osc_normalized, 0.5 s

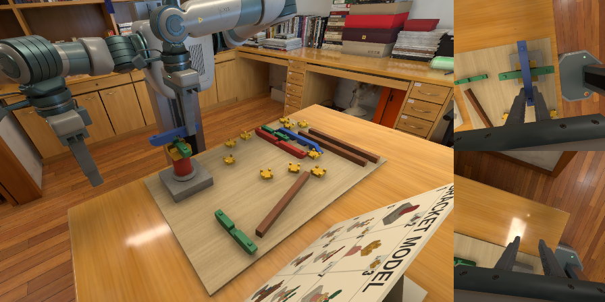R 487 -461 906, 0 0 -100, -99 -16 0, 46. L 486 -197 933, 0 0 -100, -100 3 0, 17. Base. Camera 1012 -413 1223, -70 45 -56, 58 81 -7

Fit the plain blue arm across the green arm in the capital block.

[0.000, 0.000, 0.000, 0.000, 0.000, 0.000, 0.28, 0.005, 0.004, -0.092, -0.009, -0.005, 0.012, 0.86, 0.000, 0.000, 0.000]
